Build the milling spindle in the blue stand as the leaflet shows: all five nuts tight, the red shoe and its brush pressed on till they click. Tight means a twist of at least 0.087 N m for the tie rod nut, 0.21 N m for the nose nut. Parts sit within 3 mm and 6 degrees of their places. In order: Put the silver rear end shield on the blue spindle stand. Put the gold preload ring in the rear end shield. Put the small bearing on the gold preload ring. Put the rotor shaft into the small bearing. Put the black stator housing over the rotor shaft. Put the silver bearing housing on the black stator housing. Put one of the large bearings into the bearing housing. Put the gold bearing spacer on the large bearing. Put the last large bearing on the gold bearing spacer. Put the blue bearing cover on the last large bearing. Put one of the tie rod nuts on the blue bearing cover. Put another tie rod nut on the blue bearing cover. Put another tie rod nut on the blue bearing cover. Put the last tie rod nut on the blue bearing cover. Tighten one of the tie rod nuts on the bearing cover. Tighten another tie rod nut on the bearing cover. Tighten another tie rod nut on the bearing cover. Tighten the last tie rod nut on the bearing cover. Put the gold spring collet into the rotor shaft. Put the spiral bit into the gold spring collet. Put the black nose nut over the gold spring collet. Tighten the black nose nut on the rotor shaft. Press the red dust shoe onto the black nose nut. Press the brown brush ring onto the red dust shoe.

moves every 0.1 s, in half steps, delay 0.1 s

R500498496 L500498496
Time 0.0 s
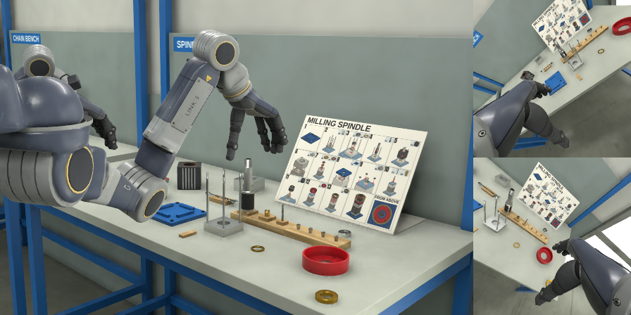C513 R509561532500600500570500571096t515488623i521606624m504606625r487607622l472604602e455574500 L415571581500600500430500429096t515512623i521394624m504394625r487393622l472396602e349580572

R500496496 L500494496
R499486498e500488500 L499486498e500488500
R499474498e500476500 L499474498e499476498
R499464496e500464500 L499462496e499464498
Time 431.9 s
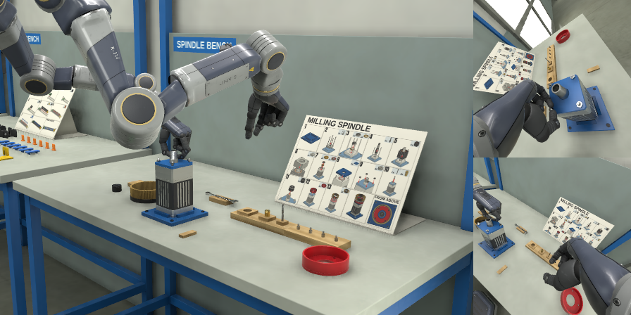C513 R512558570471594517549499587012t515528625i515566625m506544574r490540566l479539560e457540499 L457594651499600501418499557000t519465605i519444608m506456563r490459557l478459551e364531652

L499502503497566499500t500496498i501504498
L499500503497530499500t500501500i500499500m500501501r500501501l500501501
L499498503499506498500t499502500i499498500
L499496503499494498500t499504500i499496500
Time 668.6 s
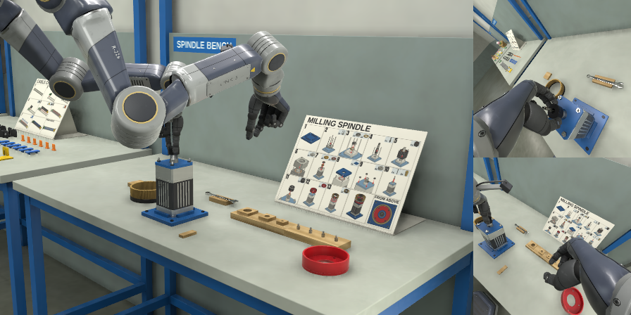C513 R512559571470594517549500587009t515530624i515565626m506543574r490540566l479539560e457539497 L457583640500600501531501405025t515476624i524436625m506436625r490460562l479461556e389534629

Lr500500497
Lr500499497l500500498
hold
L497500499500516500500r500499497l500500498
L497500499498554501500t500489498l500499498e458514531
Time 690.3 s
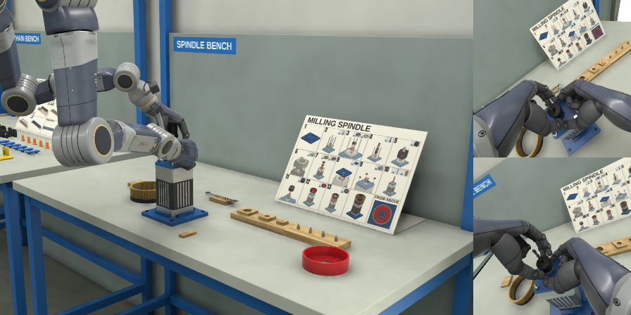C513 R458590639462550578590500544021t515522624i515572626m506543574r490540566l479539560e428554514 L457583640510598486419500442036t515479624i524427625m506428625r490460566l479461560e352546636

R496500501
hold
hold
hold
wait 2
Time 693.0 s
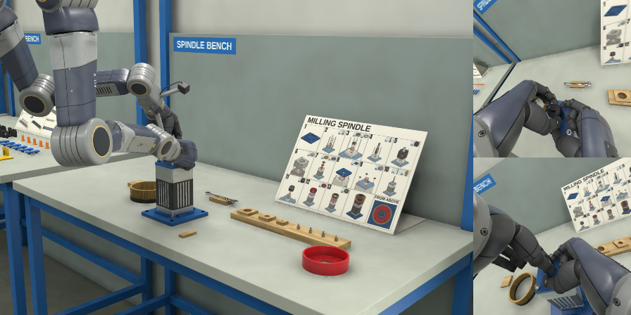C513 R458590639462550578590500544021t515522624i515572626m506543574r490540566l479539560e427555515 L457583640518598498484500401024t515474624i524436625m506435625r490460564l479461557e367545631

Lt502476492i498511496m500513495
Rt500505500i500494500 Lr500500497l500500498
Rt500506500i500493500 Lr500500497l500500498
Rt500506500i500493500 Ll500500498
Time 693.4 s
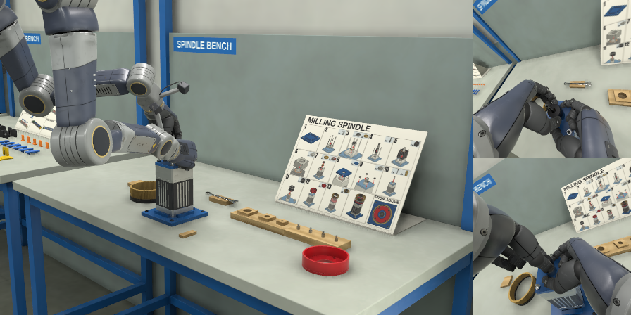C513 R458590639462550578590500544017t515524624i515569626m506543574r490540566l479539560e427555515 L457583640518598498484500401024t515474624i524436625m507435626r490460560l479460554e367545631

Rt500505500i500493500
Rt500504500i500493500 Lr500499498l500499498
Rt500506498i501491497
Rt502520493i504478491m500500498r500500497l500501498
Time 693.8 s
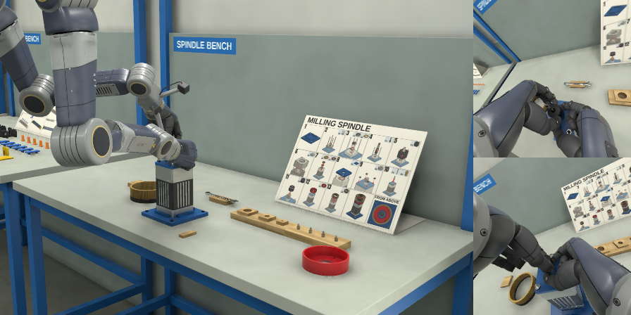C513 R458590639462550578590500544011t515528625i515564627m506543574r490540566l479539560e427555515 L457583640518598498484500401024t515474624i524436625m507435626r490460558l479460552e367545631

Rt504533486i507467483m500500497l501500497 Lr499499499l500499499
Rt504536483i507464481r500500497l501501497
Rt503532486i505468484m500500497r500500497l501501497
Rt504534484i507466482m500500497r500500497 Lr500498500
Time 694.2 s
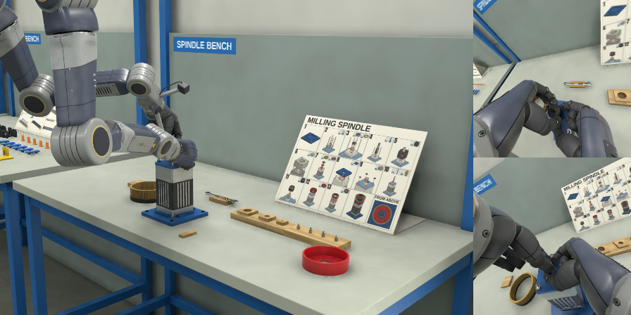C513 R458590639462550578590500544007t515531624i516561625m506544571r490540563l479539557e427555515 L457583640518598498484500401024t515474624i524436625m507435625r490459556l478458551e367545631

Rm500500497r500500497l500500498
Rm500500497r500500497l500500498
Rm500500497l500500498 L497498499500504500500
Rm500500497r500501497l500501498 L498498501500526500500
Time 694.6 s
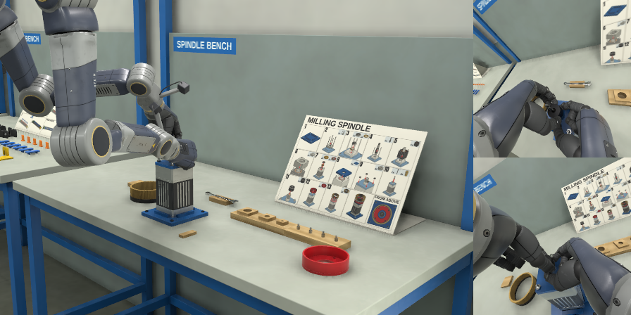C513 R458590639462550578590500544006t516532623i516561625m506544568r490540559l479540554e427555515 L457583640518598498484500401024t515474624i524436625m507435625r490457556l478458551e367545631

L498498501500548500500
Rm500500497l500501498 L498498501500558500500t501474492r500500499
Rm500501498r499501499 L500498500500560500500t500471490i498513496m499514494e456502514
L499498498500560500500t498468488i498515495m499515493
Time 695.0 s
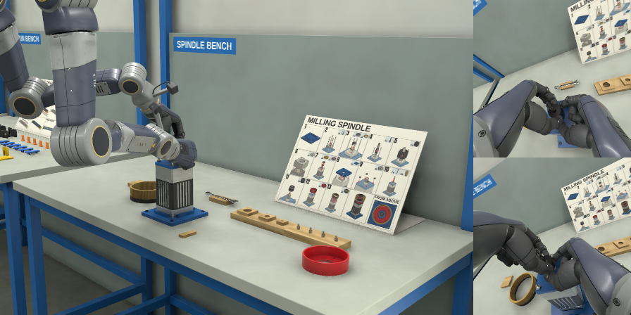C513 R458590639462550578590500543006t516532623i516561625m507544564r490541557l478541551e427555515 L457583640514599491446500416023t520474624i523436625m506436625r490457556l478458551e358547632

L499498498500560500500t497466487i498516495
Rm500501499r500501499 L501498497500560500500t496467487e474490529
L501498497500562500500t494467487
L499498498500562500500
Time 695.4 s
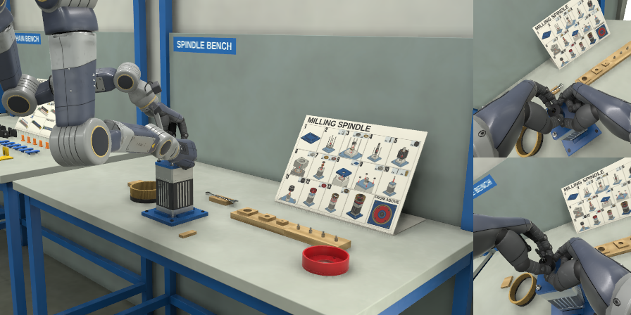C513 R458590639463550578590500543007t516531624i516561625m507545563r490542556l478542551e426555515 L458583640510599486418500443021t522472624i524436625m506436625r490457556l478458550e353546636

L498498501500556500500t492469487i498514495m500516493
L496496501500536500500
Lt489470487e500486517
L497498499500504500500
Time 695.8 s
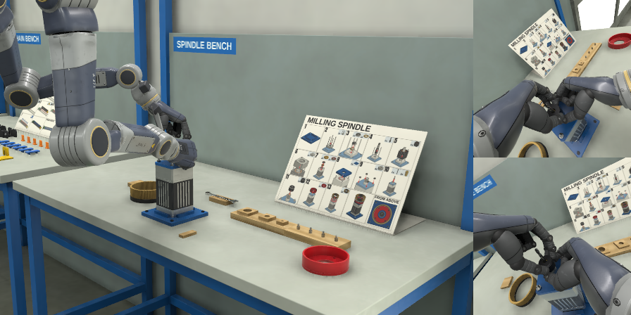C513 R458590640463550578590499543007t516531624i516560625m507546563r490542556l478542551e426555515 L458583640505599484404501472020t524471624i524437625m505436625r490457556l478458550e351542644

Lt487470487
hold
Rt502526490i505474489 Lt486470487
Rt500509497i501491497
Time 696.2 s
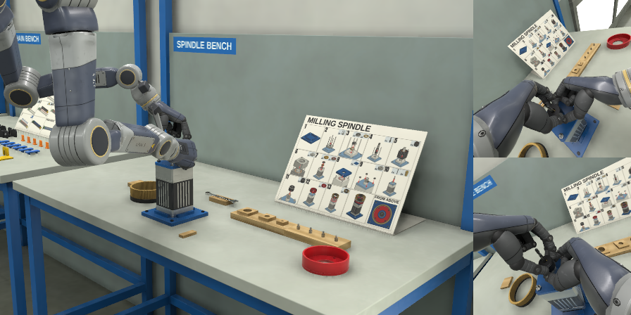C513 R458590640463550579590499543007t516531624i516560625m507546563r490542556l478542551e426555515 L458583640506599484404501472020t523471624i524437625m505436625r490457556l478458550e351541644

Rt500499500i500501500 Lt485470487
Rt500498500i500502500
Rt500498500i500503500
Rt500497500i500503500 Li498511496m500519492
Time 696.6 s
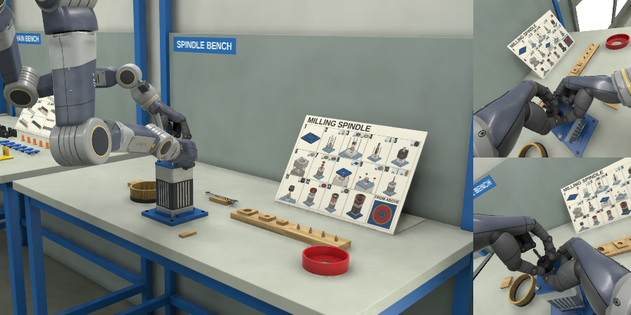C513 R458590639463550578590500543012t517528624i515564625m507546563r490542556l478542551e427555515 L458583639505598484404501473021t511472624i524439624m506433626r490457556l478458550e351541644

Rt499494500i500507500m500498504r500500503l500500503 Lt499470488i498509496m499521491
Ri500508500m500499506r500499504l500499503
Rr500498507l501498506 Lt502470489i499508497
Ri499502500m500500506r500499504l500499503
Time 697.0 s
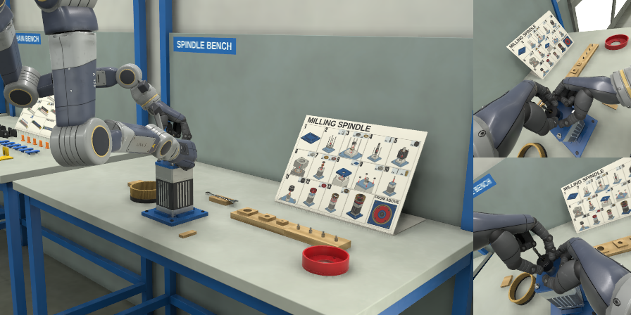C513 R458590639462550578590500544021t516523624i515572625m507544568r490541560l478540554e427555515 L458583639505598483404501473021t509472623i524440624m505433626r490457556l478458550e351541644

Rm500500505r500500504l500500503 Lt502477492i499506498m500517493
Ri500498500m500499505r500500502l500500502 Lt500492498i499502499m501506498
Rm500500502r500500502 L496500508t500501500i499499500m500499500
Rm500500502r500500502 Lt499502500i499498500m500498500
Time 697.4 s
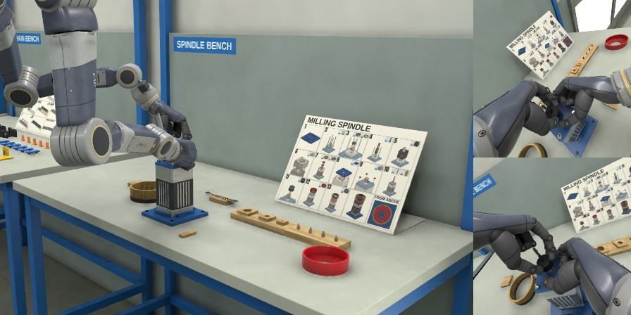C513 R458590639462550578590500544020t516522624i515572625m507543573r490541564l478540558e427555515 L458583639505598483404501473023t510474624i524439624m506432626r490457556l478458550e351541644

Rr500500502l500500501 Lt499502500i500497500m499497500
Rr500499501 Lt499503500i500496500m500496500
Lt502506500i500491501m500495500r500502504l500501504
Rl501499501 Lt504505500i499490500m501497499r500501504l500501503
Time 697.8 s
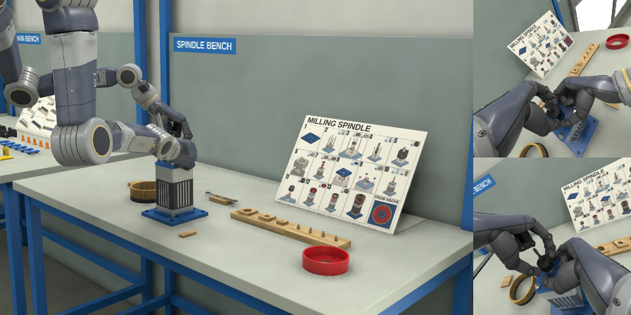C513 R458590639462550578590500544020t516522624i515571625m507544574r490540566l478540559e427555515 L457583640505599484404501473033t510478624i524433625m505428626r490458556l478459551e351541644

Lt505503500i500492500r500502507l501502506
Lt503500500i500497500l500501503
Li500500501r500500504
Lt501499500r500500502l500500502
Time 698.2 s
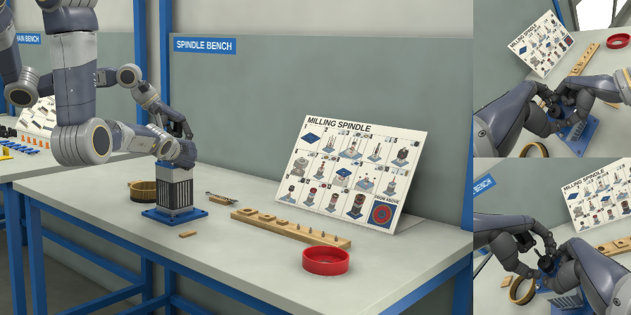C513 R458590639462550578590500544020t516522624i515571625m507544574r490540566l479539560e427555515 L457583640505599484404501473039t514480624i524426625m506426625r490459564l478460556e351541644

Lr500500502
Lr500500502
Lr500500502l501500502
hold
hold
L499498498
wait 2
L499500496
hold
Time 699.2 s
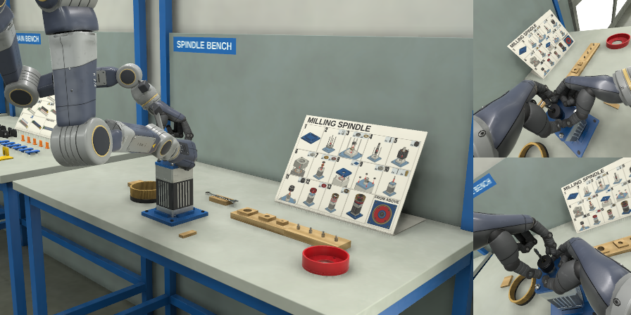C513 R458590639462550578590500544020t516522624i515571625m507544574r490540566l479539560e427555515 L458583640505599484404500473039t515480624i523426626m506426625r490460566l479460559e351541644

hold
L497498497500468500500
L497498497498438501500
L498498494498426501500
L497498497500424500500e529516463
